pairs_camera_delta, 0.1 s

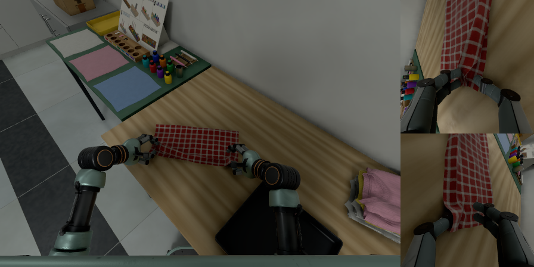R 118 85 714, -41 -13 90, 9 -99 -10, 21, tips 0 -20 145, 12 19 147, -12 19 147. L -181 55 734, 45 -6 89, -9 99 12, 22, tips 0 20 145, 12 -19 147, -12 -19 147. Base. Head 0 54. Camera 1457, 0 -58 -81

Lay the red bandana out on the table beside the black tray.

R: position x=+1 y=+6 z=-4 grip=+6 thumb thumb_x=+0 thumb_y=-5 thumb_z=+1 index index_x=+0 index_y=+0 index_z=+0 middle middle_x=+0 middle_y=+0 middle_z=+0 | L: position x=-2 y=+6 z=-4 grip=+2 thumb thumb_x=+0 thumb_y=+1 thumb_z=+0 index index_x=+0 index_y=+0 index_z=+0 middle middle_x=+0 middle_y=+0 middle_z=+0 | base forward=+0 left=+0 turn_left=+0.0 | head pan=+0.0 tilt=-0.1
